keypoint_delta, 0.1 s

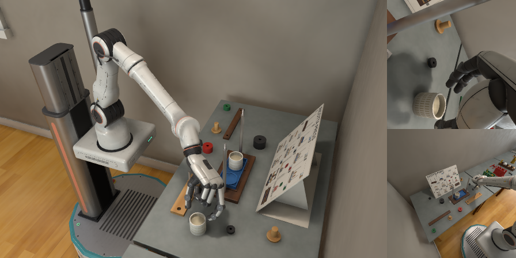R -16 961 749, -31 82 -48, 84 0 -55, 72, tips 21 20 177, 34 113 178, 9 113 179, -14 58 94, -31 55 85. Base. Camera 1055, -3 62 78, 100 4 0

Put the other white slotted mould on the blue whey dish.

R499504499497500503505500498t500500500i500500500r500500499l500500500 B500500500
